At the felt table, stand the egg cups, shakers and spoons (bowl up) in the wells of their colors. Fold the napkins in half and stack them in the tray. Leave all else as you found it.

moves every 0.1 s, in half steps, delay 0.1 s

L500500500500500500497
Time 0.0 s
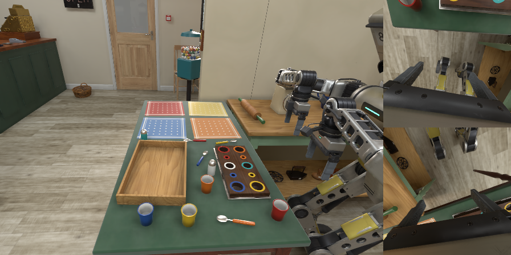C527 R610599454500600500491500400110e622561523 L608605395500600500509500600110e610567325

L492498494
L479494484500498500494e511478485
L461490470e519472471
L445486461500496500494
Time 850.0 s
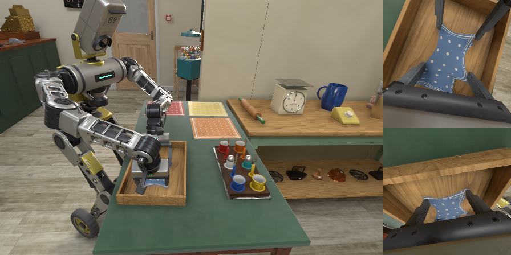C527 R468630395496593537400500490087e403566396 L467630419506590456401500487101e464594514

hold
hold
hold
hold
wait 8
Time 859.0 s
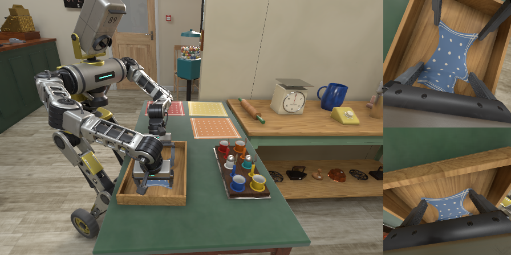C527 R470630394498593537400500495102e405567397 L469630420506590457401500487108e464594514

R496522494495504507497 L500526504509504500497
R495522496 L502524501
R494520498
R494520498 L503522499
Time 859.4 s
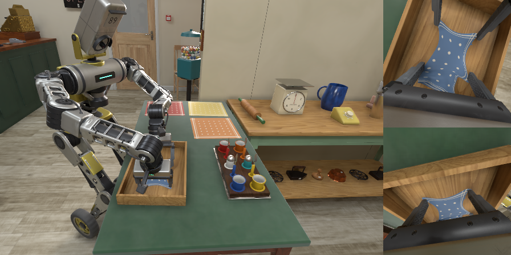C527 R470630394498594535400500496096e404566396 L469630419505591459401500488105e464593513

R494520499 L503520499
hold
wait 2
R496518498 L502518501
R496516498 L502516501
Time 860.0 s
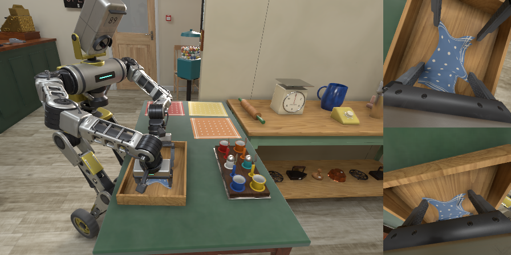C527 R470630394499594535400500496097e403566395 L469630419505591460401500488105e463592512

R496512498 L502512501
R496508498 L502508501
R496504498 L502502501
R496500498 L500498500
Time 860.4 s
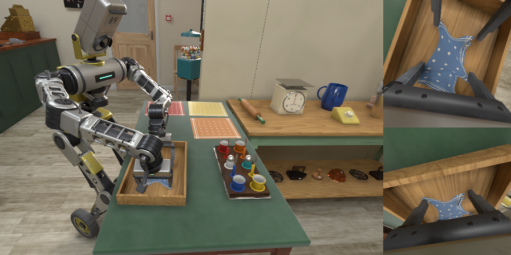C527 R470630394498594535400499496097e404566396 L469630419505592460401500488105e463592512

R498498499 L500496500
R497496501 L500494500
R499496502 L500496500
hold
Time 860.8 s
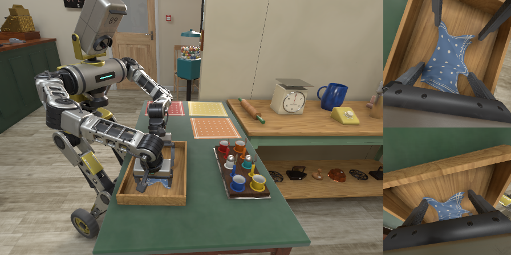C527 R470630394496594535400497496097e404565396 L469629419505592461401501488105e464592512

hold
hold
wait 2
R499500502
hold
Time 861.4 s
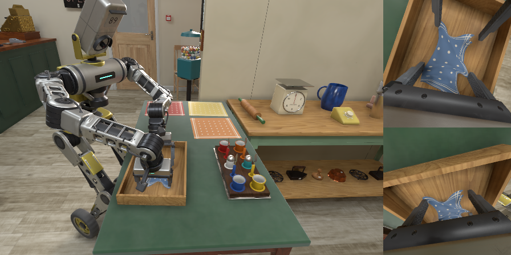C527 R470629394496594534400497496097e404565396 L469629419505592461401501488105e464591511

L500502500
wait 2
L500502500
R500500500 L499500502
R500496500 L499498506
R500492500 L501494513
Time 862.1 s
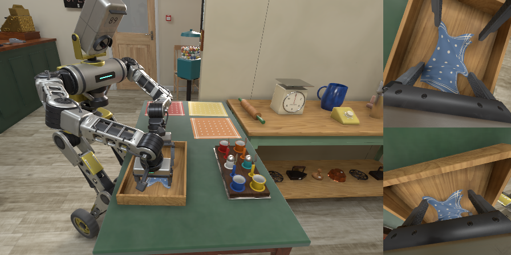C527 R470629394496594534400497496097e404565396 L469629419505592461401501488105e464591512

R500490500 L500490520
R500488500 L499486523
R500486500 L500486526
R500486500 L500486524
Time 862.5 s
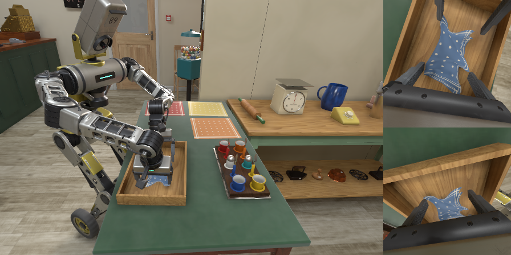C527 R470626394496594534400497496097e404564395 L469626424505592461401501488105e466592515

R498488499 L499488522
R498492499 L500492515
hold
hold
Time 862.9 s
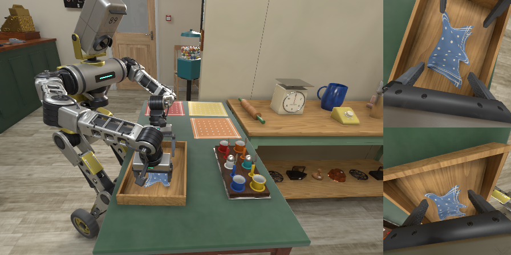C527 R469624394496594534400497496097e403563395 L469624428505592461401501488105e468593519

L500500500
hold
R500500504502500501497 L500500500500502500496
R499498513503502499500 L501498503498506499500
R498496521505506498496 L501498503497512501486
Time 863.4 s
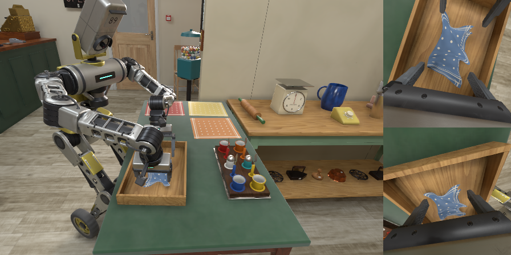C527 R469624395496593535400497496094e403563395 L469624428505592461401501490105e468593519

R494494528507508499500 L498496504497518501500
R494496534507508499495 L498496504496520500475
R494494539508510497500 L498494504494522499500
R494494539508510497496e478492486 L498496504496524500486e503504508
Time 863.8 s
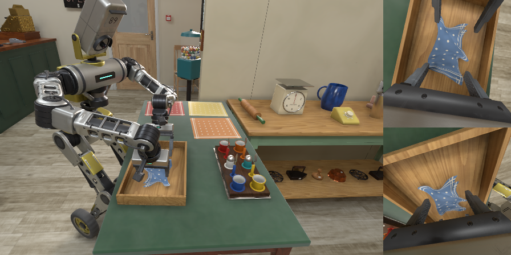C527 R468623401499592540400498502085e399562392 L469623429499591458400500503080e469593521

R495494537510508498500 L500496504496524500500
R497496536507508499500 L501498503496518500497
R499502539504506500500 L499502497497512501500
R499506539504504500500 L496506494499508502500
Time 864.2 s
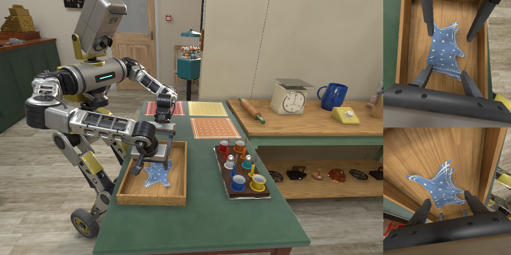C527 R468622410503590544400500509081e395561390 L469622429493589456402501518068e470594523

R501510533 L497506492
R501508527500500500497 L497506492
R502506520 L499506493
R502504512 L500504496
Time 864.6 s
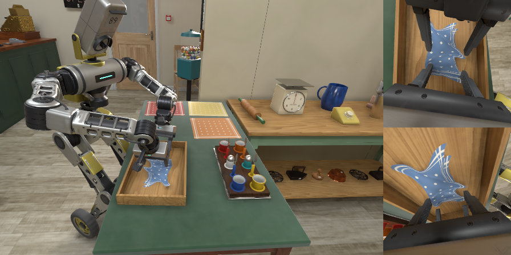C527 R468624416504589545400500510078e394562390 L468624427491589456402500520068e469594522

hold
hold
R500500500
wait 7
R502502501501500498496 L501502498500498500497
R502506501501500498490 L502506496500496500500
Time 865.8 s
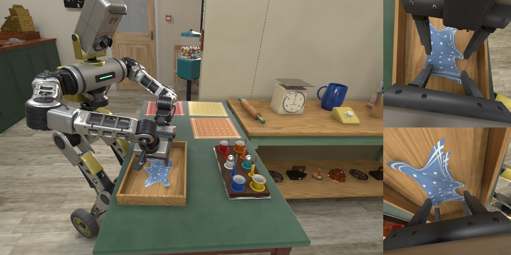C527 R468624417504589545400500510078e395563390 L468624427491589456402500520068e469594521

R503512499500502500500 L500512496500494500500
R503516499 L500516496500494500497e499500502
R501516498 L501516498
R500516500 L503516499
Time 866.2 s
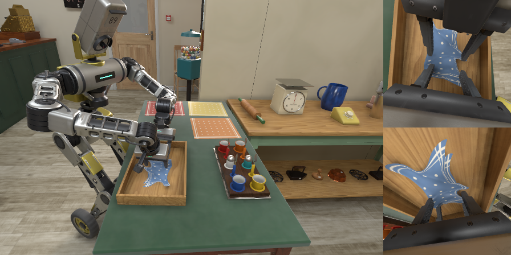C527 R468627417505589545401500510068e395564390 L468627426493589455401500516062e468594521

R500516500 L500516500
R500514500 L500512500
R500510500 L500508500
R500506500 L500508500
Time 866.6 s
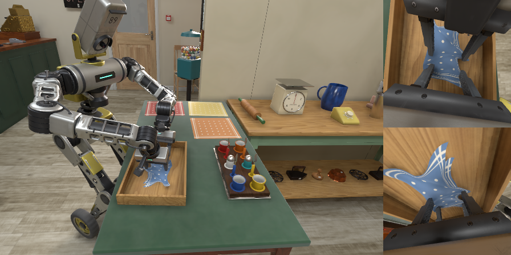C527 R468630417505589545401500510068e395565390 L468630426493589455401500516062e468595521

L500504500
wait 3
R500506500 L500506500
R500512500 L500510500
R500516500 L500516500
R500522500 L500522500
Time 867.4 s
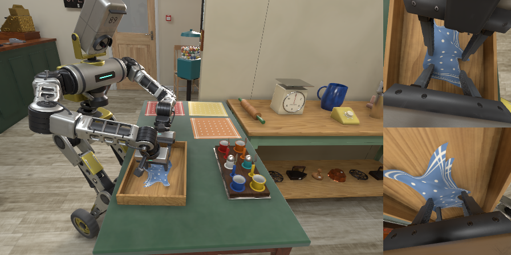C527 R468630417505589545401500511068e395566390 L468630426493589455401500516062e468596522

R500528500 L500528500
R500534500 L500534500
R500538500 L500538500
R500540500498500504500 L500540500
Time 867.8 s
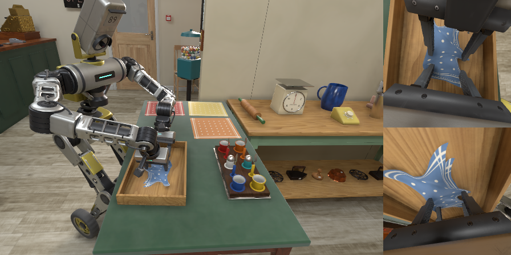C527 R468630417505589546401500511068e396566391 L468630426492588454401500516061e468596522

R500542500500500504500 L500542500
L500544500
hold
hold
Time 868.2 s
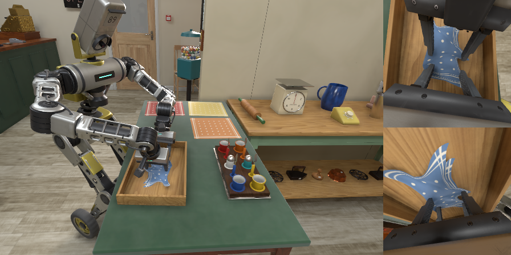C527 R469630417505589546401500511067e396567391 L468630426492588453401500517061e468596522

R499544502 L500546500
hold
hold
hold
R499546502
hold
L500546500506500501500
hold
R497546501
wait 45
L499546502
R497546501498500506500 L498546504506498501500
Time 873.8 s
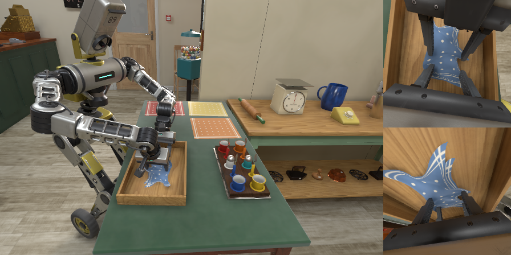C527 R469630417505589546401500510067e396567391 L469630426492588453401500516061e468596522

R496548500498500506503 L499548508508498501503
R496548498 L498548510508498501500
R494548498498498506500 L501548513
R495548496 L500548515511496500500
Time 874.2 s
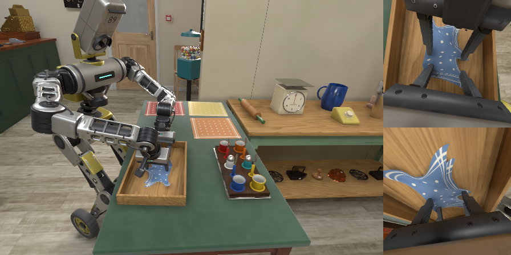C527 R469630417505589546401500510069e397567391 L468630426493587452401500515064e468597523

L501548518513496501503
R494548493496498505500 L501550518
R494548493496498505503 L503550519513498501500
hold
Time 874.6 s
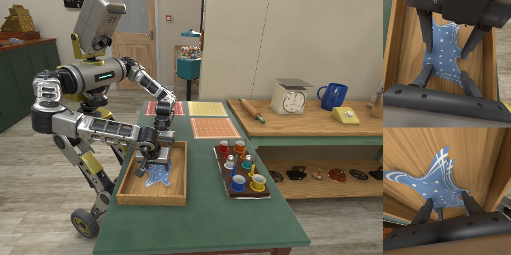C527 R469630417504589546400500509070e397567391 L468630428493587452401500513066e468597524

hold
hold
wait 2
R492546492 L503550514511498500503
R493546491495498507500 L504550517
